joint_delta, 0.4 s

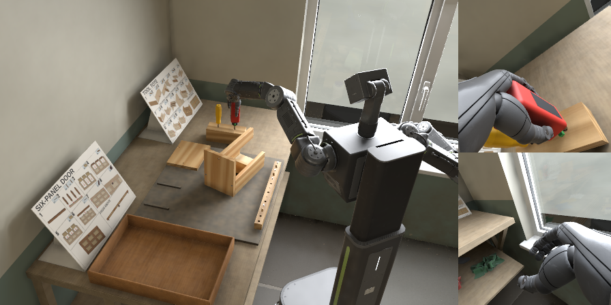R joints 133 134 -133 116 109 -47 9, 366 -400 916, 28 77 -57, 95 -30 6, 33, tips 12 16 105, 17 62 105, 3 62 105, -10 63 102, -23 65 92. L joints 113 -8 147 49 -111 -48 -62, 719 209 989, 0 0 -100, -91 42 0, 41, tips 13 -12 105, 18 -67 105, 4 -64 105, -11 -64 102, -24 -64 92. Torso joints 682. Base. Camera -1027 1024 2134, 74 -33 -58, -40 -92 2

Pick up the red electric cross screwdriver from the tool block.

R500501501500501499499500t500500500i500500500m500500500r500500500l500500500 L511498493501497488507484t500493499i500503500m500504499r500503499l500500500
